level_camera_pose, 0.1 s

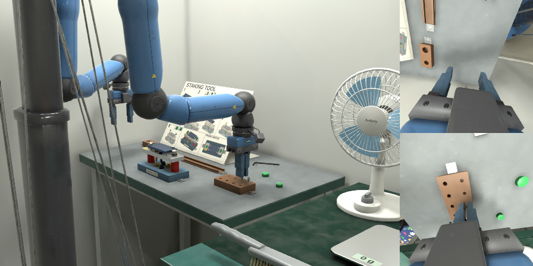R 132 460 1419, 0 100 0, 76 0 64, 9. L -311 369 1812, 0 100 0, -77 0 -64, 63. Base. Camera 511, 0 23 97, 100 0 0
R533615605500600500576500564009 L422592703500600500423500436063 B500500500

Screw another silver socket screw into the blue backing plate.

R533610605500600500576500564000
